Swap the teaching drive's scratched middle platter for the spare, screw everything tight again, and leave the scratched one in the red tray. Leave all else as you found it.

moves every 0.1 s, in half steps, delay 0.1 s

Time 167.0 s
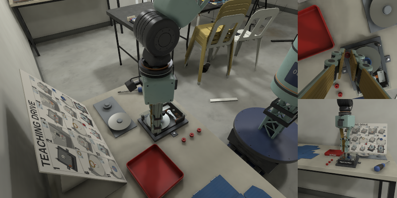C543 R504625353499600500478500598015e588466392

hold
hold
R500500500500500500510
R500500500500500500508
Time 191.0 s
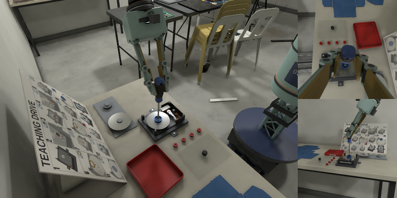C543 R507594370519588456408501462031e586452426

R502502496541502519500
R500504496543502519500
R502504494543500521500
R502504494545500521500
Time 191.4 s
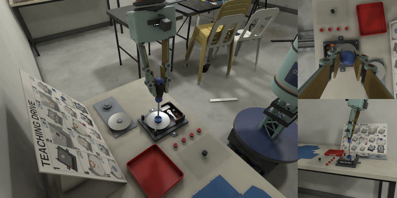C543 R508594369506599487407501462031e595446413

R500504496535500517500
R500504496519500509500
R500504500506500504490
hold
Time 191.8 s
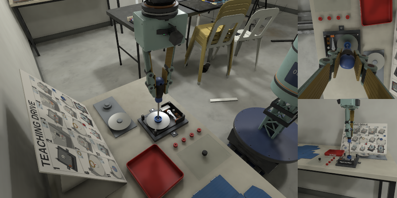C543 R508594368500600500408500462031e599444405

hold
hold
hold
hold
R500506500
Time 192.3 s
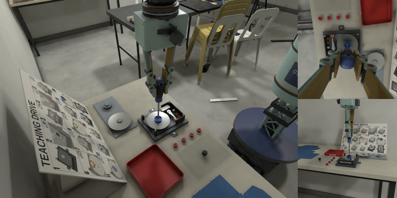C543 R508594368500600500408500462030e599444405

R500508498500496500500
R500508498500468500500
R502508500500436502500
R502508502498420502500
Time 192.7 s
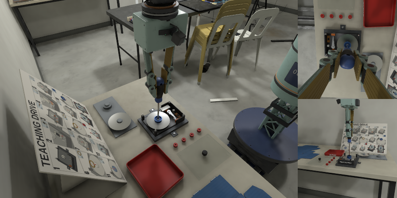C543 R508594368500600500423500436030e599444405

R500508502498418500500
R500508500500418500500
R502508500500418502500
R502508500500418502500
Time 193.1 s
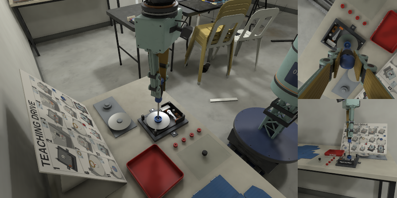C543 R508594368499600500473500404030e599444405

R500508500500418500500
R500508500500418500500
R502508500500418500500
R502508500498418500500
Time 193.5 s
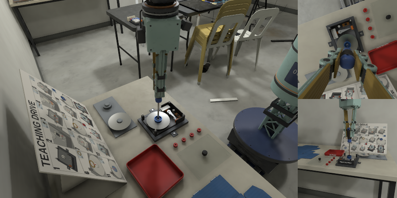C543 R508594368500600500526500403030e599444405

R500508500500418500500
R500508500500420500500
R500508500500418500500
R500508502498418500500
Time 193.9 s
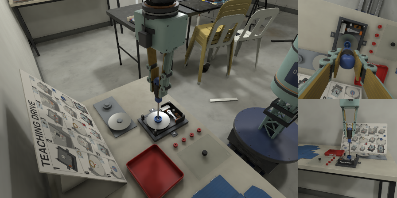C543 R507594368500600500576500435030e599444405

R502508502498418502500
R502508500500418502500
R500508500502418502500
R500508500500418500500
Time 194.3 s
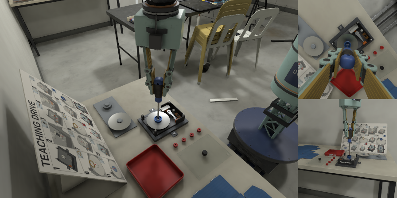C543 R507594368500600500599500490030e599444405

R500508500500416500500
R500508500500416502500
R500508500500416502500
R500508500500416502500
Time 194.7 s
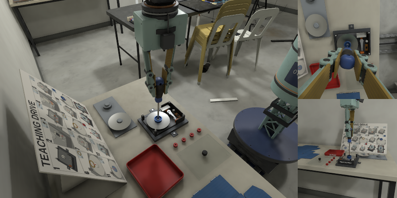C543 R507594368500600500583500556030e599444405

R500508500500416502500
R500508500500414502500
R500508500500414502500
R500508500500416502500
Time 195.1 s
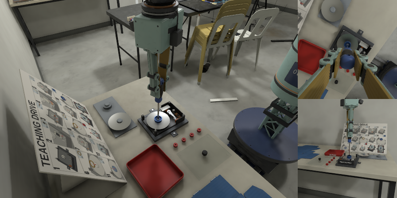C543 R507594368500600500542500591030e599444405

R500508500500418502500
R500508500500418500500
R500508500500438500500
R502508500500472500500
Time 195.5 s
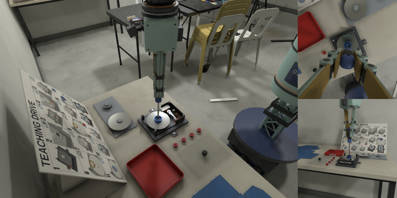C543 R507594368500600500485500599030e599445405

R502508500
hold
hold
R500500500
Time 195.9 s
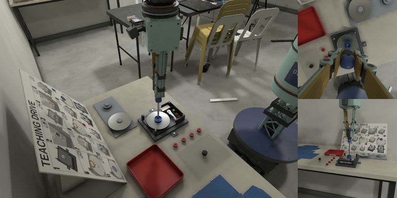C543 R507594368500600500485500599030e599444405

R502488500
R502482500498520500500
R502486500498554500500
R500498502500576500500
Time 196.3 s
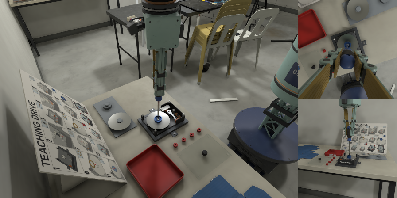C543 R507591368499600499503501600030e600443405

R500502502500582500500
R500500500500580500500
R500498500500580500500
R500500500500582498500
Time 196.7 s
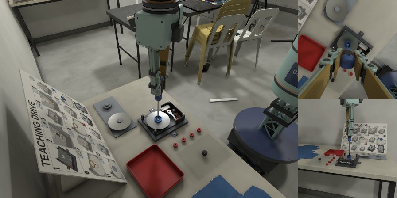C543 R507591368500600500565500576030e600443405

R500500500500582498500
R500500500500582500500
R500500500500582500500
R500500500500582500500
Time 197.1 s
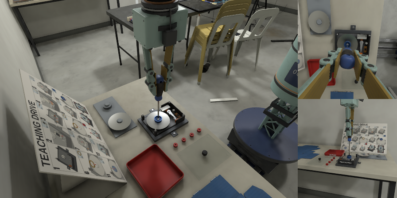C543 R507592368500600500597500525030e600443405

R500500502500582500500
R502500502500582500500
R502498500500582500500
R500500500500582500500
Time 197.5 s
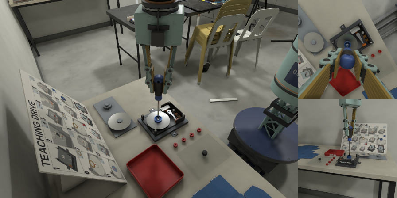C543 R507592369500600500596500472030e600443405

R500500500500582500500
R500500500500582500500
R502500500500582500500
R502500500500582500500
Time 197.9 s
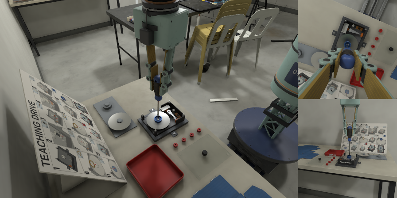C543 R508592369500600500562500422030e600443405

R500500498500582500500
R500500498500582500500
R500500500500582500500
R500500500498580500500
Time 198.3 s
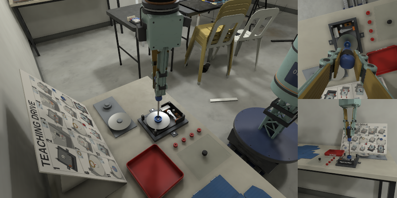C543 R508592368500600500506500400030e600443405

R500500500498582500500
R500500500500582500500
R500500500500582500500
R500500498500582500500
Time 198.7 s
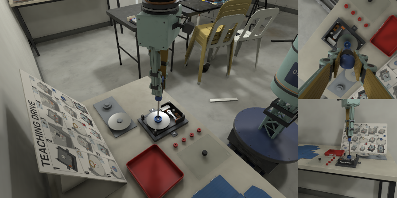C543 R508592368500600500448500415030e600443405

R500500498500582500500
R500500500500582500500
R500500500500582500500
R500500500500580500500
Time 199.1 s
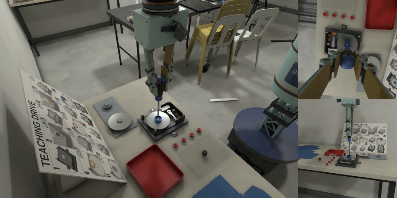C543 R508592368500600500408500460030e600443405

R500502500500554500500
R500508500500522500500
R500510500
R500510500500498500500
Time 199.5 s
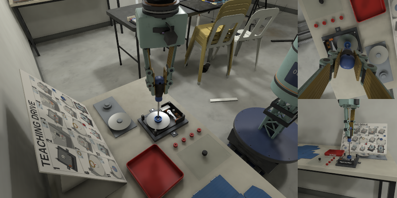C543 R508594368500600500401500484030e599444405

R500506500500472500500
R500504500500440500500
R500504500500422500500
R500504500500418500500
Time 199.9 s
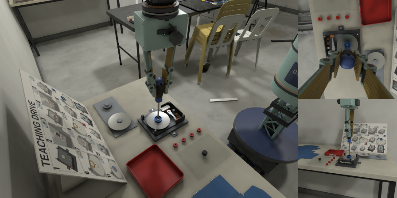C543 R508594368500600500413500450030e599444405

R500504500500416500500
R500504500500416500500
R500504500500418500500
R500504500500418500500
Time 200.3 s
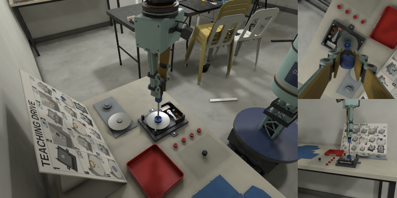C543 R508594368500600500457500410030e599444405

R500504500500416500500
R500504500500416500500
R500504500500416500500
R500504500500416500500
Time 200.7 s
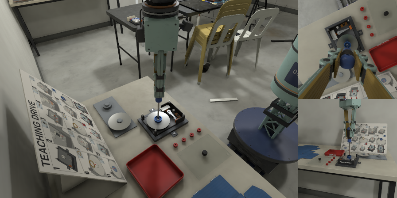C543 R508594368500600500525500403030e599444405

R500504500500418500500
R500504500500418500500
R500504500500416500500
R500504500500416500500
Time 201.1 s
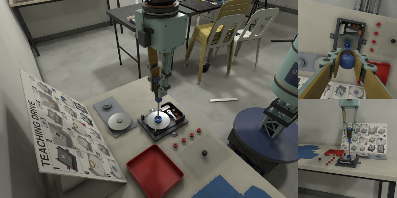C543 R508594368500600500571500429030e599444405

R500504500500416500500
R500504500500416500500
R500504500500416500500
R500504500500418500500
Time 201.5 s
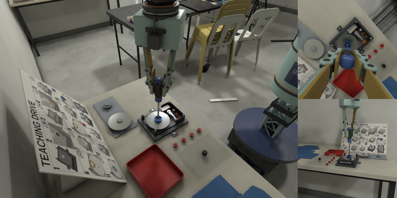C543 R507594369500600500600500491030e599444405

R498504500500418500500
R500504500500416500500
R500504500500416500500
R500504500500416500500
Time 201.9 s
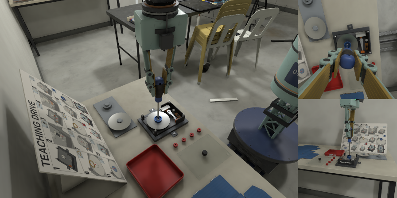C543 R507594369499600500587500549030e599444405

R500504500500418500500
R500504498500418500500
R500504498500416500500
R500504498500416500500
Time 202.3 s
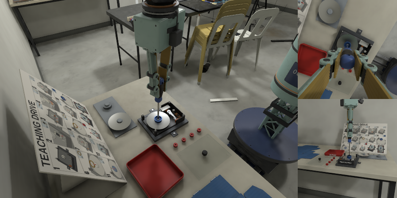C543 R507594368500600500543500590030e599444405

R500504500500416500500
R500504500500416500500
R500504500500422500500
R500504500500452500500
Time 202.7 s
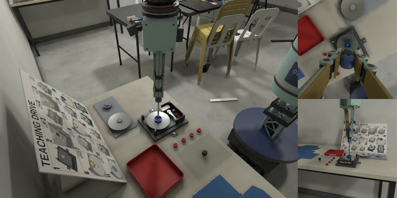C543 R507594368500600500492500600030e599444405

R500504500500482500500
hold
hold
R502492500
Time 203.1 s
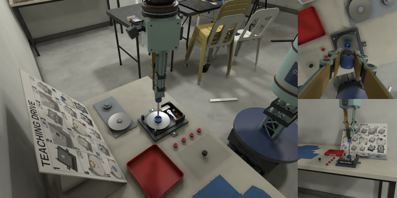C543 R507594368500600500484500599030e599444405

R500484500500506500500
R500484500500534500500
R500494500500564500500
R500500500500580500500
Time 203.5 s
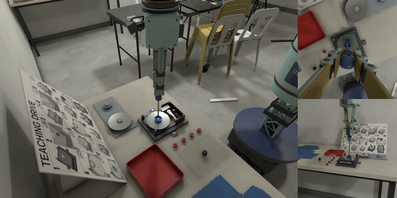C543 R507591368500600500509500600030e600443405

R500500500500582500500
R500500500500580500500
R500500500500582500500
R500498502500582500500
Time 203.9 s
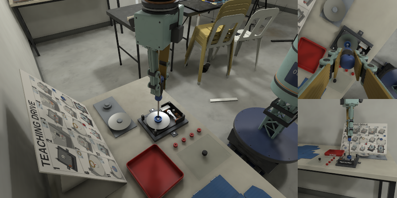C543 R507591368500600500564500577030e600443405

R500500502500582500500
R500500500500582500500
R500500500500582500500
R500500500500582500500
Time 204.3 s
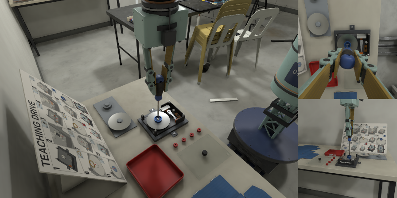C543 R507591368500600500597500526030e600443405

R502500500498582500500
R502500500500582500500
R500498502500582500500
R500500500500582500500
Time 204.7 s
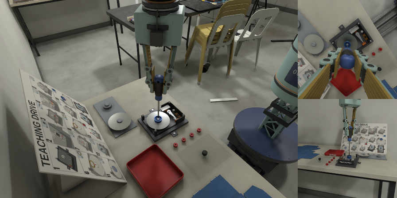C543 R507591369500600500594500466030e600443405

R500500500500582500500
R502500500500582500500
R500500500500580500500
R500500500500582500500
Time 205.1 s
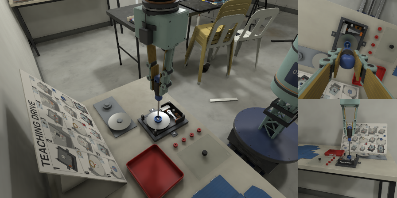C543 R508592369500600500558500418030e600443405

R500500500500582500500
R502500500500582500500
R500500498498582500500
R500500498498582500500
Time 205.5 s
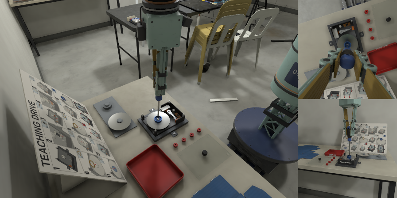C543 R508592368500600500500500400030e600443405

R500500500500582500500
R500500500500582500500
R500500500500582500500
R500500500500582500500
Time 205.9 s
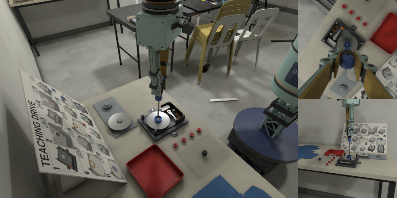C543 R508592368500600500442500418030e600443405

R500500498500582500500
R500500498500582500500
R500500500500582500500
R500500500500572500500
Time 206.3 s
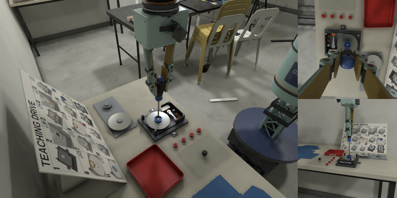C543 R508592368500600500404500473030e600443405

R500504500500542500500
R500508500
R500512500
R500510500500490500500
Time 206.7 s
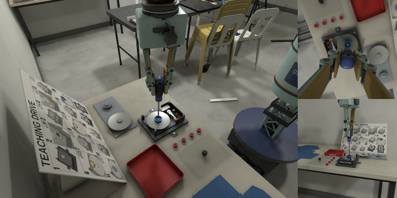C543 R508593368500600500401500484030e599444405

R500504500500460500500
R500504500500430500500
R500504500500418500500
R500504500500418500500
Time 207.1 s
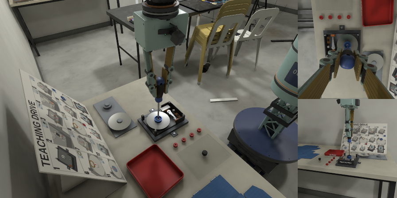C543 R508594368500600500416500445030e599444405

R500504500500418500500
R500504500500416500500
R500504500500416500500
R500504500500416500500
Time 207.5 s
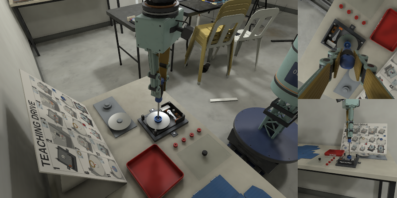C543 R508594368500600500463500407030e599444405

R500504500500416500500
R500504500500416500500
R500504500500416500500
R500504500500416500500
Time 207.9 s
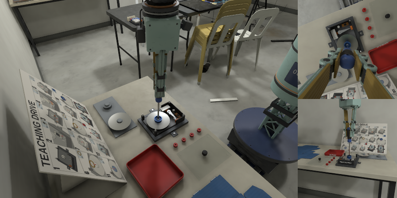C543 R508593368500600500531500405030e599444405

R500504500500416500500
R500504500500418500500
R500504500500418500500
R500504500500416500500
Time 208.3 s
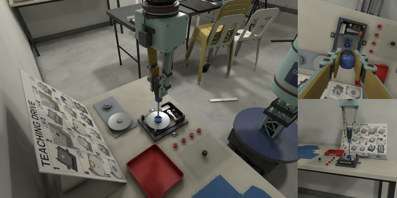C543 R508593368500600500579500439030e599444405

R500504500500416500500
R500504500500416500500
R498504500500416500500
R498504500500416500500
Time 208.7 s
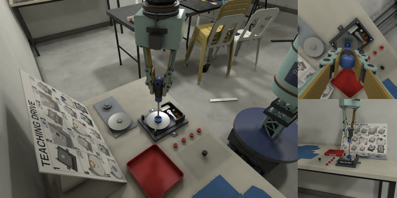C543 R507593368500600500599500489030e599444405

R500504500500416500500
R500504500500416500500
R500504500500418500500
R500504500500416500500
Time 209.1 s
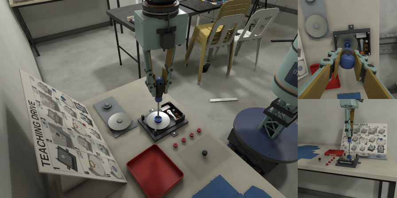C543 R507593368500600500588500548030e599444405

R500504500500416500500
R500504498500416500500
R500504498500418500500
R500504500500416500500
